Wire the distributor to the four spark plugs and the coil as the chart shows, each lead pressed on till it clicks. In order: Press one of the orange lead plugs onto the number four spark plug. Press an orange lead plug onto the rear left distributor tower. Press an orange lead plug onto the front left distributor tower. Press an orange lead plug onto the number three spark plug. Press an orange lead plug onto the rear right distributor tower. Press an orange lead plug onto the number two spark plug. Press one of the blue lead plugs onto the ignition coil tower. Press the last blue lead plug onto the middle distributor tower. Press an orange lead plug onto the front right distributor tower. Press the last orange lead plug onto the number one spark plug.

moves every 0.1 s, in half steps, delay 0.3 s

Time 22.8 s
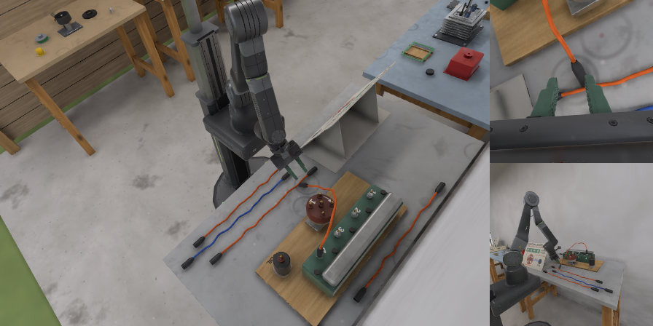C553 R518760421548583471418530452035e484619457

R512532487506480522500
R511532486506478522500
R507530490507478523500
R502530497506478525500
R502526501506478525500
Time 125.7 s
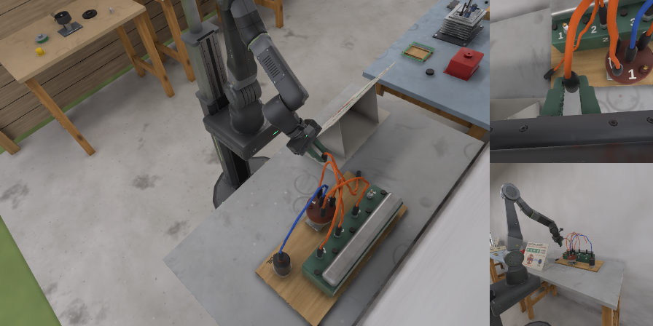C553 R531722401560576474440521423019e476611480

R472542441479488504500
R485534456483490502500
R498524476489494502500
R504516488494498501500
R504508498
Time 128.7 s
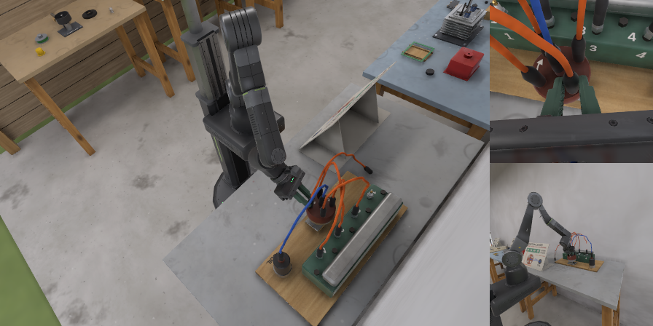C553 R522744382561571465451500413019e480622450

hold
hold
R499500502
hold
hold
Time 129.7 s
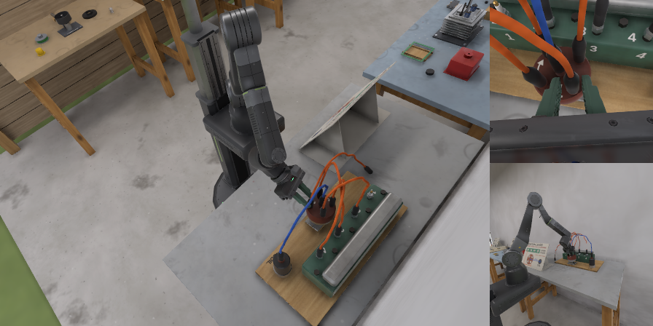C553 R522744382561571466451500413027e479621451

R491462526513504502500
R497458533519506504508
R508458539525510507500
R516460545530512507500
R519462547532512507500
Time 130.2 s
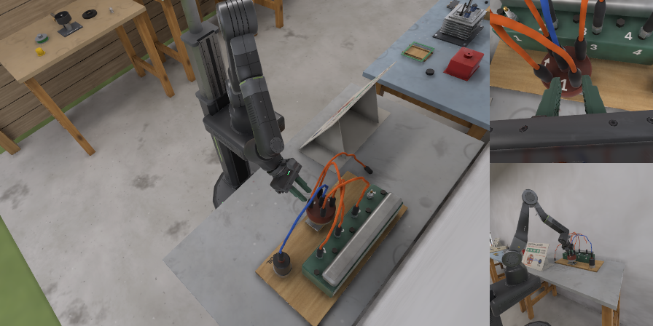C553 R519735386560574469449506414027e477616462

R521462548535512507500
R523462550535512507500
R524462548532512507500
R529468547534512508500
R537472543532514507500
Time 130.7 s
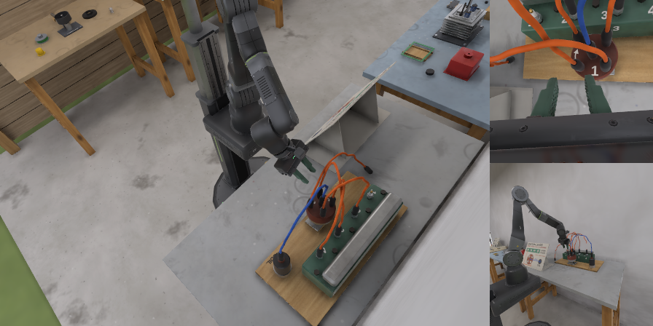C553 R524724399552584486439526425035e477612476

R544480538524522505500
R547486533512530507500
R551488531507534508500
R554488531505536506500
R551490531507536508500
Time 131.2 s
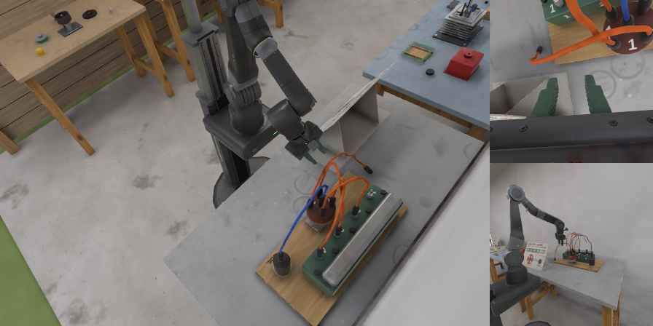C553 R534716410545589501426538445035e478611482

R551490531507536508500
R553492530505536506500
R551498529505534506500
R550508523508534506500
R550518517508536506500
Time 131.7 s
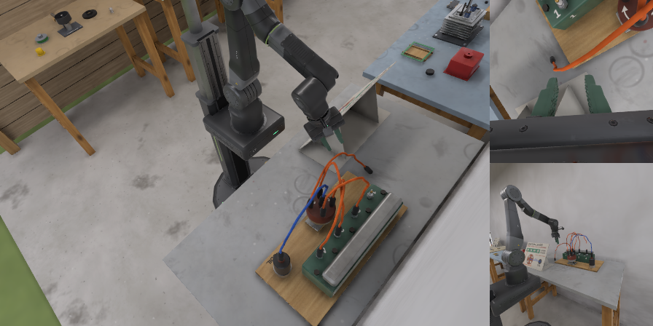C553 R548713419537593491409534475035e480610488

R548528513507536508500
R547536511507536508500
R547540508507536508500
R545542507507534508500
R545542507505534506500
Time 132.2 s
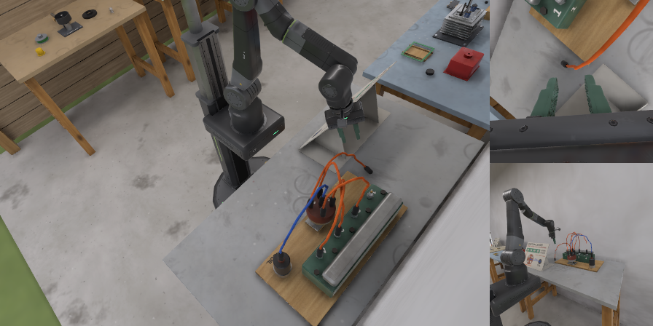C553 R562717424526596487404527509035e491613485

R545542507505536506500
R547540508507536508500
R547540508507534508500
R547542508507534508500
R545542507505534506500
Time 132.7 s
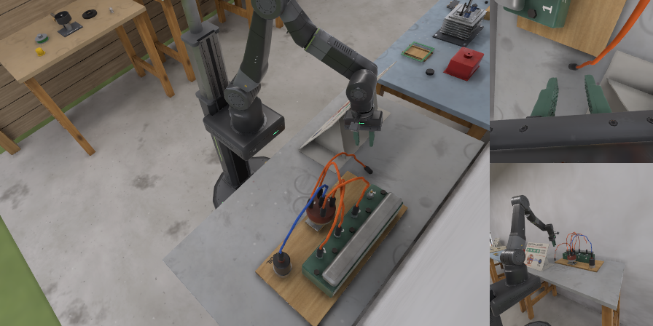C553 R575729426514598486411519542035e508619480

R547540508505534506500
R546540509507534508500
R541544509507536508500
R534544508507534508500
R524542505505530506500
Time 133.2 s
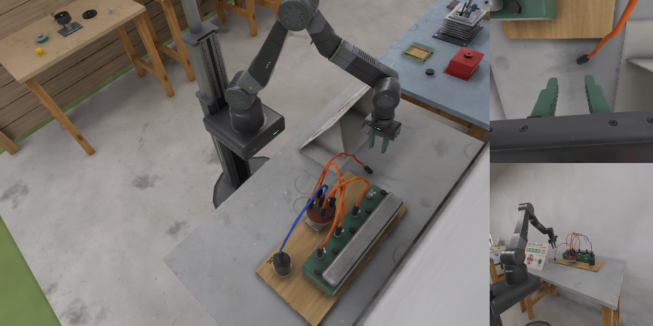C553 R589741428500599490431508572035e526629476

R513538502504526505500
R505530504502518504500
R500520503502512501500
R499510502
hold
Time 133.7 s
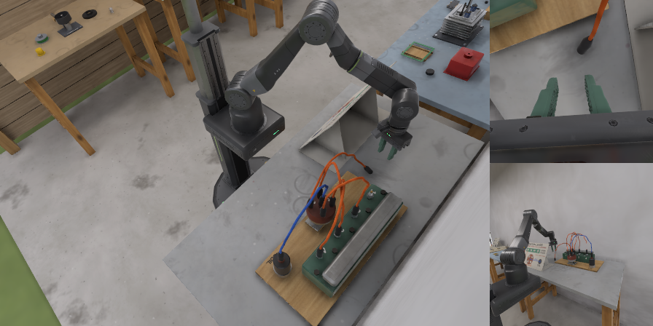C553 R595751429492600495451501587035e537639473

R497500500500500500500
hold
R497502500
R490512500498506503500
R482528501497514508500
R474544505496522509500
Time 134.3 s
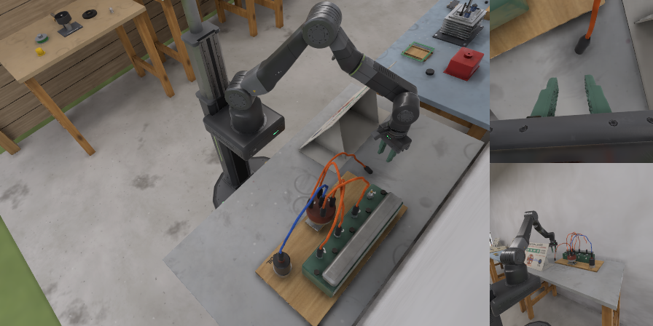C553 R595753429492600496454500589035e538640472

R466556505492526511500
R465558503490528513500
R469556504492530514500
R476548502492526511500
R483538500493522510500
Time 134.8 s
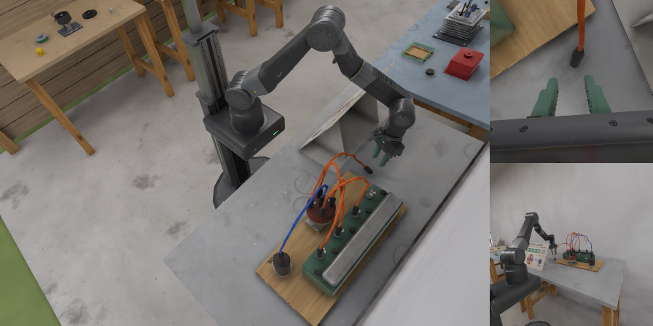C553 R589764430483598493471502596035e543645472

R488528499495514506500
R494520498
R496512499
hold
hold
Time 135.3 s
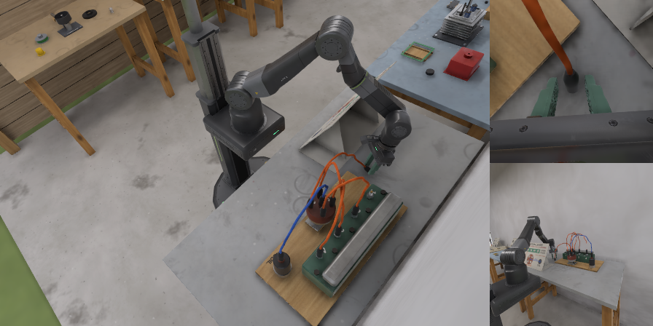C553 R584774430472596491489506599035e548651470

R499498502500500500465
hold
hold
hold
hold
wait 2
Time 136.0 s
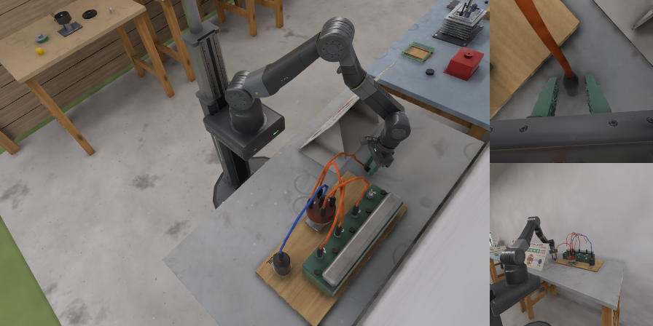C553 R584775430472596491489506599019e548652470

hold
R498492499500498500500
R498484499499496502500
R497472498498492503500
R496460492495486506500
R492450484494476511500
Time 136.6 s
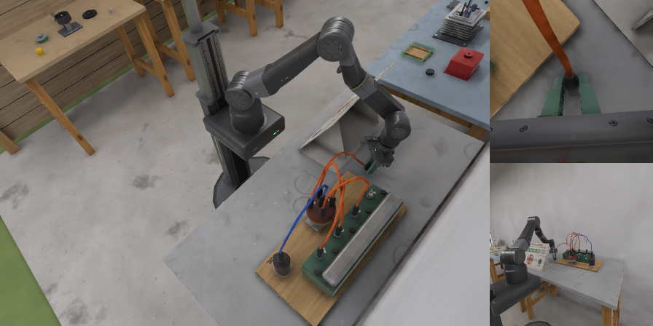C553 R584773430472596491488506599019e547651471

R491444476493470512500
R490444470492468514500
R488446466491466516500
R486450462489466514500
R485452456489466514500
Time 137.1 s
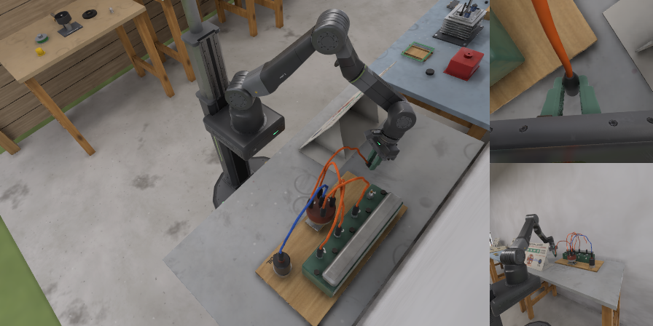C553 R582760425467592479465509593019e543645473

R486456452491466516500
R486462449491466516500
R485464446489466514500
R484464445490466513500
R484466445492466514500
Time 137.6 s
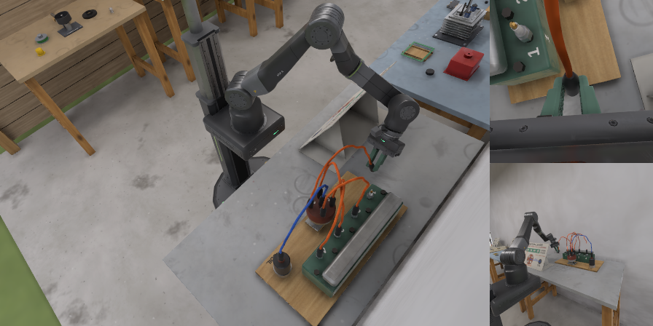C553 R579747412464584459436509576019e539641473

R487466445491466516500
R488470446489466514500
R486478449490468513500
R485490456492472511500
R489498464493476510500
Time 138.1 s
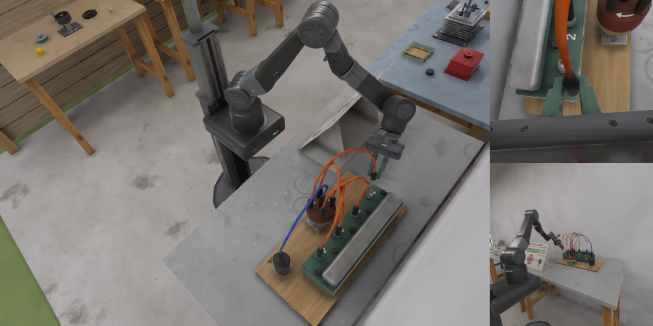C553 R575738396470574440412504548019e534637470

R494504475495484506500
R494508485498492503500
hold
R498502499
hold
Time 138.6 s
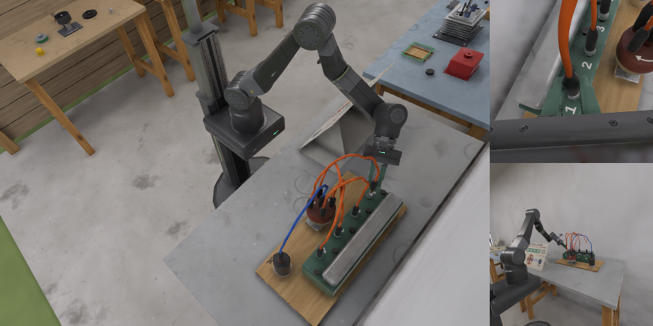C553 R573738388476570433406500534019e531637466

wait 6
R497506500
R497512500
R497520500
R497526500
R498528499
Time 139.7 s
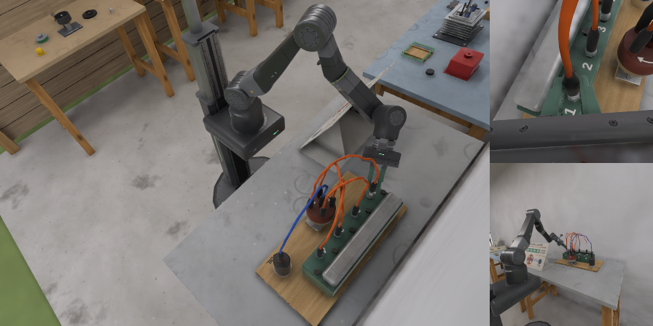C553 R573739388476570433406500534019e532637466

R498526499
R497526498
R495526496500500500500
R496526495
R496518495
